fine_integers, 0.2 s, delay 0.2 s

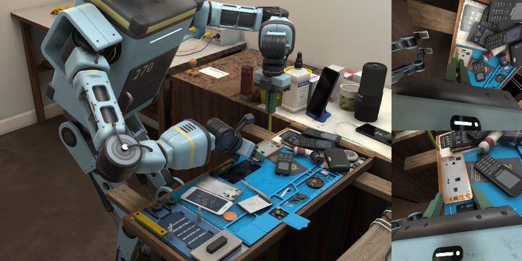R 459 27 780, 20 74 -64, 97 -26 0, 67. L 460 153 885, 3 -1 -100, 96 -26 3, 6. Base. Camera 945 -1145 1535, -45 76 -47, 86 51 0
45910,2669,78044,-19441,-14935,-9110,6662,46031,15280,88498,24763,18915,275,580,0,0,0

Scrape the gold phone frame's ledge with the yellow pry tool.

45969,2712,77903,-19478,-14930,-9070,5673,45387,12982,89671,24981,19062,54,18,0,2,1
